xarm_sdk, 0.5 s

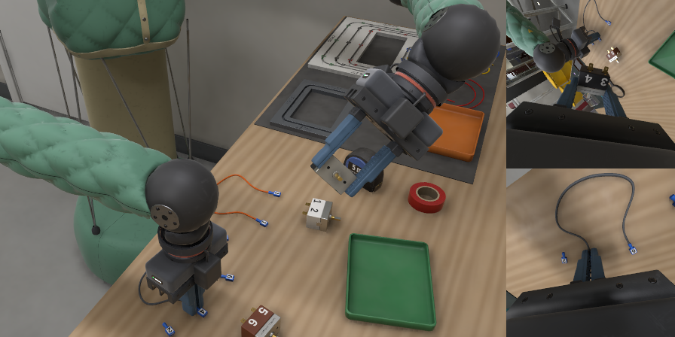R 962 -32 12, 0 -1 -100, -56 83 -1, 4. L 996 158 232, 13 -75 -64, 48 62 -62, 44. Camera 1431 -105 643, -73 26 -63, 33 94 0
right.set_servo_cartesian([962.3, -31.8, 12.1, -179.6, -0.1, -146.2])
right.set_gripper_position(31)
left.set_servo_cartesian([996.1, 157.6, 231.7, -135.9, 26.3, 165.3])
left.set_gripper_position(343)

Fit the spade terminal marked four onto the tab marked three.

right.set_servo_cartesian([960.3, -30.2, 40.8, -182.6, 0.5, -146.8])
right.set_gripper_position(0)
left.set_servo_cartesian([997.1, 153.8, 236.4, -131.9, 25.3, 167.5])
left.set_gripper_position(266)
